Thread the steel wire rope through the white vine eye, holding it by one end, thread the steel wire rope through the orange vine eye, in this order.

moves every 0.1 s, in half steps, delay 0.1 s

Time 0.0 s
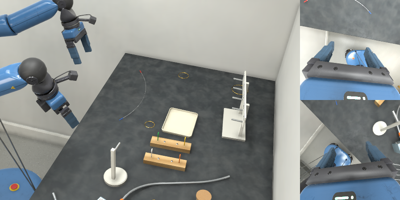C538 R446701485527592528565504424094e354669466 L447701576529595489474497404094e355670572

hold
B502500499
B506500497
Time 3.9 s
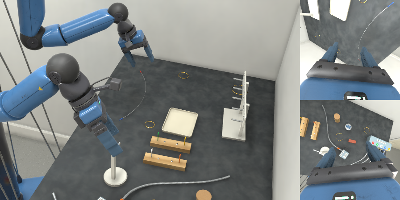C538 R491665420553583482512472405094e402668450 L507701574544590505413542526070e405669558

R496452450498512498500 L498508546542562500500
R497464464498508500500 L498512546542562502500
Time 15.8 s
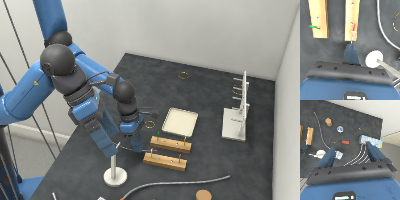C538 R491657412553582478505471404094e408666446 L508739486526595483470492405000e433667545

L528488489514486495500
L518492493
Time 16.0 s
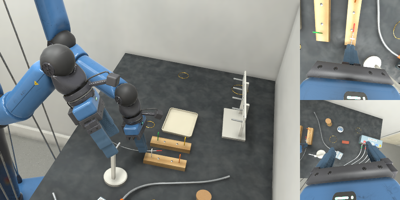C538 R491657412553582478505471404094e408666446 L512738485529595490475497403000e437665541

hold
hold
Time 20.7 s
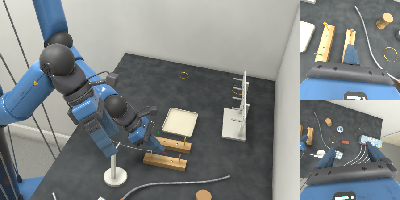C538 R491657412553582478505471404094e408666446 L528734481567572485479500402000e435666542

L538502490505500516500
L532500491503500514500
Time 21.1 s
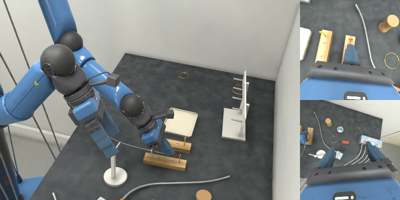C538 R491658411553582478505471404094e408666446 L536735479559580487478500402000e444662536

hold
hold
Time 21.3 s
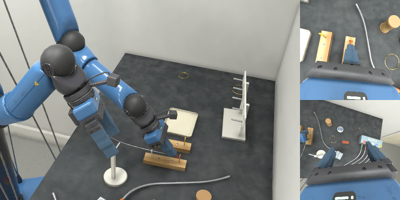C538 R491657412553582478505471404094e408666446 L536735480559580487478500402000e444662536

hold
hold
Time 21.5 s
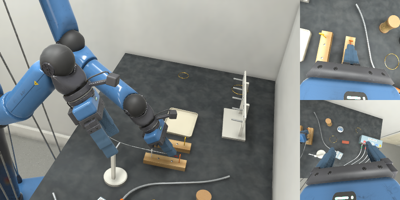C538 R491657412553582478505471404094e408666446 L536735480559580487478500402000e444662536

hold
hold
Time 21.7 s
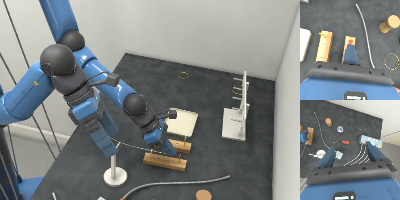C538 R491657412553582478505471404094e408666446 L536735480559580487478500402000e444662536

hold
L502496500
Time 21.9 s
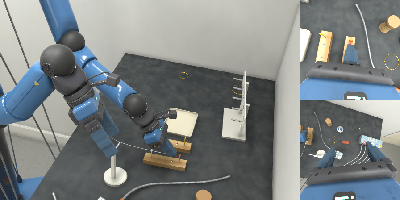C538 R491657412553582478505471404094e408666446 L536735480559580487478500402000e444662536

L504494500
L506492498
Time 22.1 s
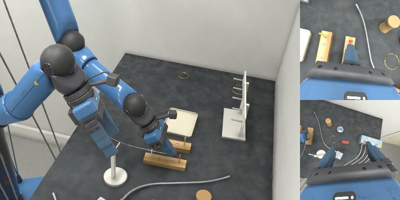C538 R491657412553582478505471404094e408666446 L536735480559580487478500402000e444662536

L508494498
L512498498
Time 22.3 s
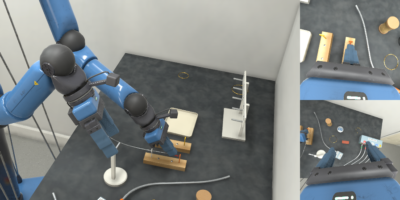C538 R491657412553582478505471404094e408666446 L537734479559580487478500402000e444662536

L512500498500498502500
L516498497
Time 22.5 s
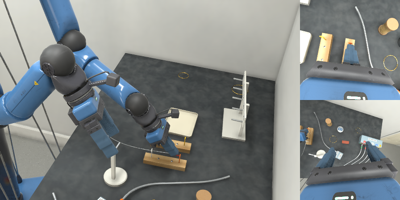C538 R491657412553582478505471404094e408666446 L538734479559580487478500402000e446661535

L518496495500500500500
L512498497
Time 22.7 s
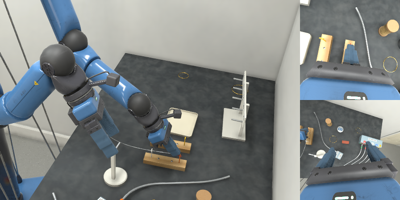C538 R491657412553582478505471404094e408666446 L540734479558580487479500402000e448660534

hold
hold
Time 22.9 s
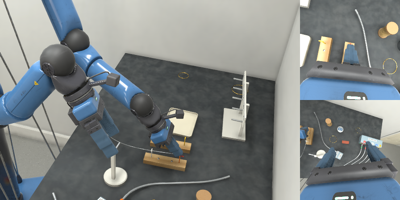C538 R491657412553582478505471404094e408666446 L541734478558580487479500402000e448660533

hold
hold
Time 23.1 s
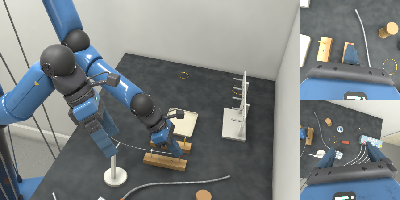C538 R491657412553582478505471404094e408666446 L541734478558580487479500402000e448660533

hold
L498498500
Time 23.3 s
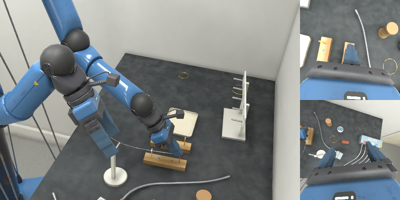C538 R491657412553582478505471404094e408666446 L541734478558580487479500402000e448660533

hold
hold
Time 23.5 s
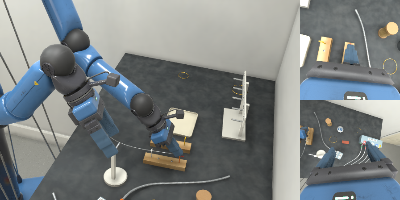C538 R491657412553582478505471404094e408666446 L541734478558580487479500402000e448660533

hold
L500498500500500500516
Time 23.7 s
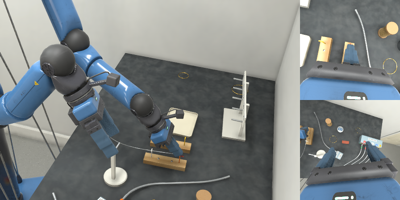C538 R491657412553582478505471404094e408666446 L541734478558580487479500402000e448660533

hold
hold
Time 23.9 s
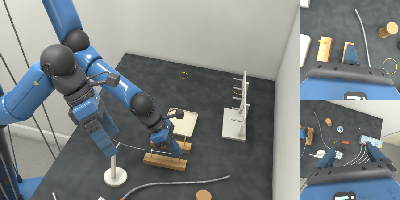C538 R491657412553582478505471404094e408666446 L541733478558580487479500402000e448660533

hold
hold
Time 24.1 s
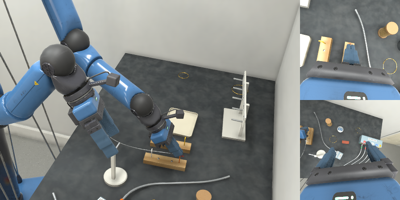C538 R491657412553582478505471404094e408666446 L541733478558580487479500402015e448660533

hold
L488502503500500500512
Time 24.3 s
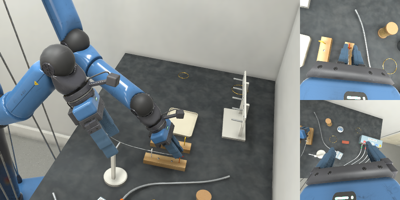C538 R491657412553582478505471404094e408666446 L541733478558580487479500402016e448660533

L470504509
L453506512500500502500
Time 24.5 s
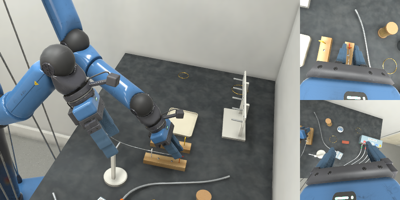C538 R491657412553582478505471404094e408666446 L539734479558580487479500402028e445661535

L443506516
L441506516500500502500
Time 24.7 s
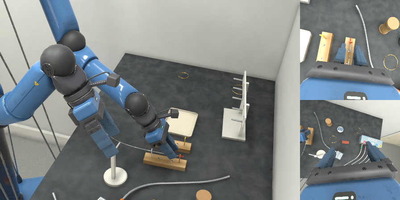C538 R491657412553582478505471404094e408666446 L534734480558581487479500402028e440664538

L445506514500500504500
L464504508
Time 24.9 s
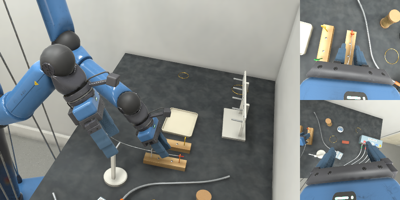C538 R491657412553582478505471404094e408666446 L528735481557581487479500402028e438665540

hold
L498502500
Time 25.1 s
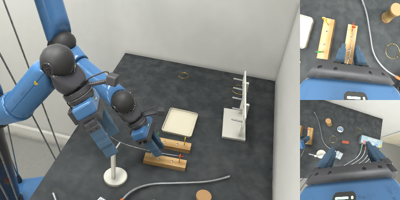C538 R491657412553582478505471404094e408666446 L524735483556582487479499402028e434666542

hold
hold
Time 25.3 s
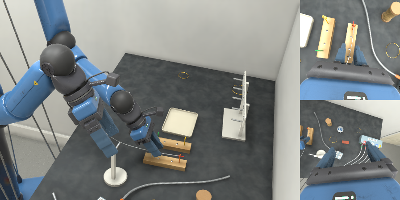C538 R491657412553582478505471404094e408666446 L524736482556582487479499402028e434666542

L500498500500500500472
hold
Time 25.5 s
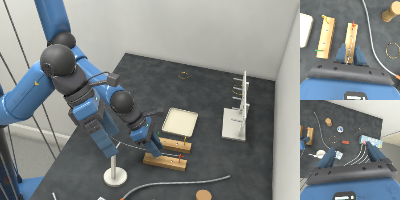C538 R491657412553582478505471404094e408666446 L524736482556582487479499402028e434666542

hold
hold
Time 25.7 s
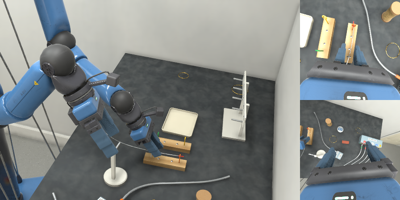C538 R491657412553582478505471404094e408666446 L524735483556582487479499402024e434666542

hold
hold
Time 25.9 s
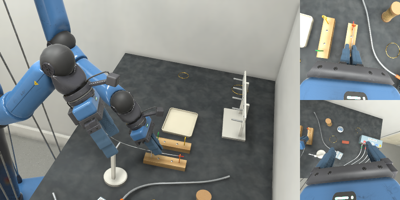C538 R491657412553582478505471404094e408666446 L524735482556582487479499402000e434666542

hold
hold
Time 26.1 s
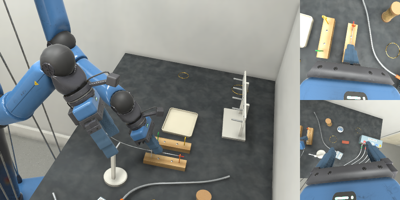C538 R491657412553582478505471404094e408666446 L524735482556582487479499402000e434666542

L508500498
L526500493
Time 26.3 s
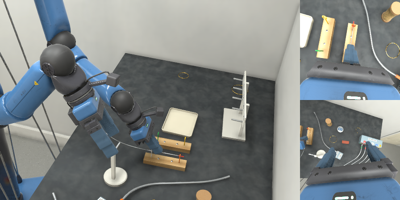C538 R491657412553582478505471404094e408666446 L524736482556582487479499402000e435666542

L540498490
L548498490
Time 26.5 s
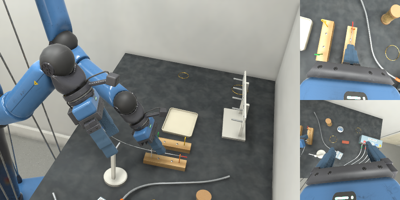C538 R491657412553582478505471404094e408666446 L528735481556582487479499402000e437665541

L548498490
L544498490
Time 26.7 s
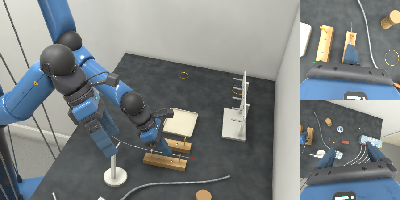C538 R491657412553582478505471404094e408666446 L534735480556582487479499402000e443662537

L532498493
L514498497
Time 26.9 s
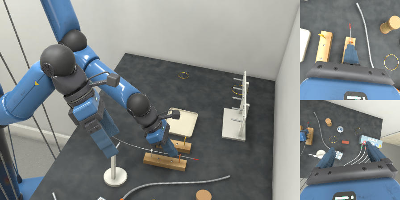C538 R491657412553582478505471404094e408666446 L539735479556582487479499402000e447660534

hold
hold
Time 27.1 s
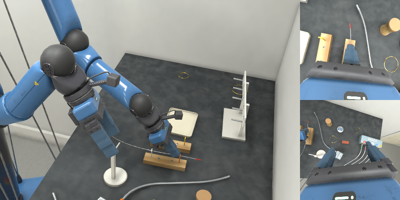C538 R491657412553582478505471404094e408666446 L539735479556582487479499402000e447660534

hold
hold
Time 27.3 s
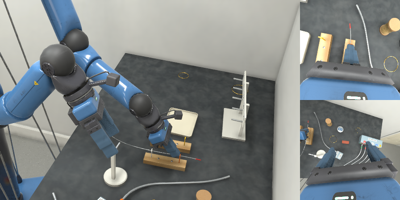C538 R491657412553582478505471404094e408666446 L539735479556582487479499402000e447660534

hold
L500500500500500500524
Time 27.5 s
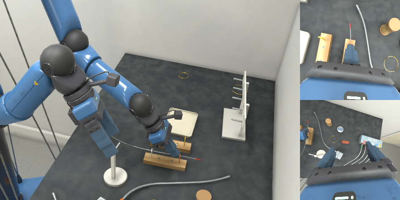C538 R491657412553582478505471404094e408666446 L539735479556582487479499402000e447660534

hold
hold
